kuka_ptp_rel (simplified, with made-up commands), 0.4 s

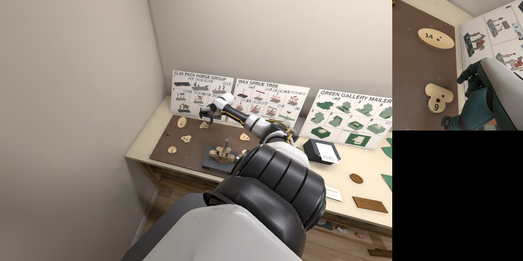R joints -2 58 87 63 -50 -10, 433 -541 73, 0 -1 -100, 100 9 0, 43, tips 15 7 125, 15 86 125, 6 43 74, -10 41 66, -22 40 60. Torso joints 446. Base. Head -45 50. Camera 45 -61 694, 45 -45 -77, -71 -71 0

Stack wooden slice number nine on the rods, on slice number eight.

PTP_REL {A1 2.37, A2 -3.78, A3 -3.54, A4 2.15, A5 -1.53, A6 -9.49}
GRIP(39.1)
SET_thumb({thumb_x 0.0, thumb_y 1.6, thumb_z 0.0})
SET_index({index_x 0.0, index_y -1.3, index_z 0.0})
SET_middle({middle_x 0.0, middle_y 0.0, middle_z -1.0})
SET_ring({ring_x 0.0, ring_y 0.0, ring_z -1.6})
SET_little({little_x 0.8, little_y 0.0, little_z -0.2})
